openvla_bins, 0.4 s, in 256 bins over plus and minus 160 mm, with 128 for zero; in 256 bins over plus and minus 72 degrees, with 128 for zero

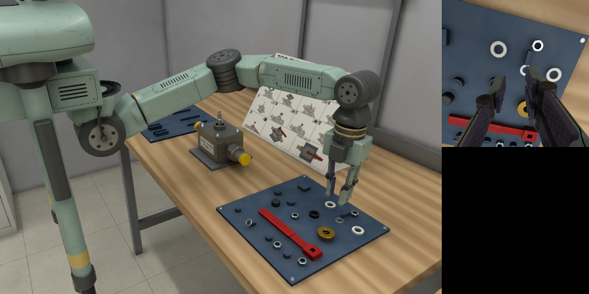R 270 103 803, 0 89 46, 71 33 -62, 24. Base. Camera 534, 0 -89 -46

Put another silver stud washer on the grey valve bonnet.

133 153 131 127 131 129 52 128 128 128
